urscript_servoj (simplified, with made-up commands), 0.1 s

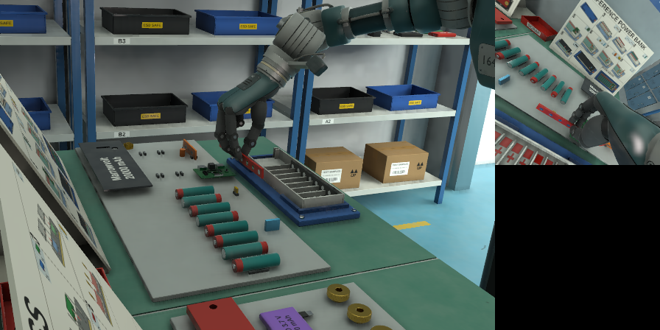R joints 60 50 -68 115 39 -78 63, 549 -133 72, 1 1 -100, 100 -1 1, 0, tips 15 38 123, 24 53 125, 6 54 125, -10 41 57, -21 41 52. Torso joints 665. Base. Camera 987 770 419, -42 -84 -35, -90 43 7
servoj([1.0524, 0.8729, -1.1838, 2.0131, 0.6845, -1.3645, 1.1015])
rq_move(255)
set_thumb([0.015, 0.038, 0.123])
set_index([0.024, 0.053, 0.125])
set_middle([0.006, 0.054, 0.125])
set_ring([-0.010, 0.041, 0.057])
set_little([-0.021, 0.041, 0.052])
set_torso([0.665])
set_base([0.000, 0.000, 0.0000])

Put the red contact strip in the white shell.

servoj([1.0328, 0.8099, -1.2033, 2.1241, 0.6270, -1.4875, 1.2119])
set_thumb([0.016, 0.048, 0.120])
set_index([0.023, 0.047, 0.123])
set_middle([0.006, 0.049, 0.123])
set_base([0.000, 0.000, -0.0001])
